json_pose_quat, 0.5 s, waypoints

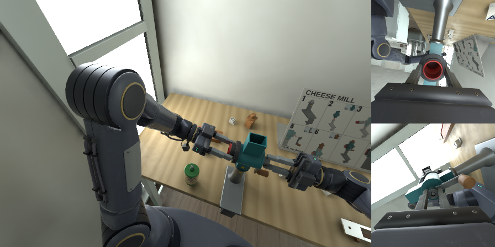R 366 -149 1071, 1 100 -1, -39 -1 -92, 25. L 367 -19 1072, -2 -98 -21, 100 0 -8, 57. Base. Camera 46 26 1520, 63 23 -74, 35 -94 0
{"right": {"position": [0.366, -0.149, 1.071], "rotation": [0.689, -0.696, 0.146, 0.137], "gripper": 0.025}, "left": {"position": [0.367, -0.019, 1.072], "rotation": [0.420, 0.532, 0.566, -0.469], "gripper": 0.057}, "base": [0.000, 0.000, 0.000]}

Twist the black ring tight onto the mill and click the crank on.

{"right": {"position": [0.365, -0.149, 1.071], "rotation": [0.690, -0.696, 0.146, 0.137], "gripper": 0.046}, "left": {"rotation": [0.423, 0.531, 0.564, -0.470], "gripper": 0.081}}
